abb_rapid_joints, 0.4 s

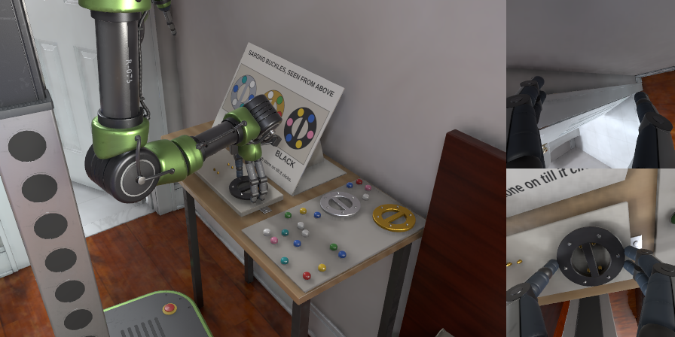R joints -18 -15 108 38 -79 107, 352 -63 38, 0 0 -100, -4 -100 0, 95, tips 0 -56 145, 12 56 147, -12 56 147. L joints 57 28 89 9 -107 12, 452 762 259, 41 63 -66, -16 -66 -73, 126, tips 0 75 145, 12 -74 147, -12 -74 147. Torso joints 694. Base. Camera -102 -991 749, 38 75 -54, 89 -45 -1
T_ROB_R: MoveAbsJ [-17.7,-15.3,107.8,38.0,-79.1,107.2], vmax, fine, tool0;
T_ROB_R: g_MoveTo 95.1;
T_ROB_R: Set_thumb [0.0,-56.1,145.2];
T_ROB_R: Set_index [11.5,55.8,146.7];
T_ROB_R: Set_middle [-11.5,56.2,146.9];
T_ROB_L: MoveAbsJ [57.1,27.7,88.6,9.1,-106.7,12.3], vmax, fine, tool0;
T_ROB_L: g_MoveTo 126.1;
T_ROB_L: Set_thumb [0.0,75.2,145.4];
T_ROB_L: Set_index [11.5,-74.1,146.5];
T_ROB_L: Set_middle [-11.5,-74.1,146.5];
Set_torso [693.8];
Set_base [0.0,0.0,0.0];

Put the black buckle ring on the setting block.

T_ROB_R: MoveAbsJ [-17.7,-15.2,106.4,38.2,-78.1,106.3], vmax, fine, tool0;
T_ROB_R: g_MoveTo 80.6;
T_ROB_R: Set_thumb [0.0,-49.9,146.4];
T_ROB_R: Set_index [11.5,49.6,147.3];
T_ROB_R: Set_middle [-11.5,51.2,147.3];
Set_base [-0.2,-0.2,0.0];
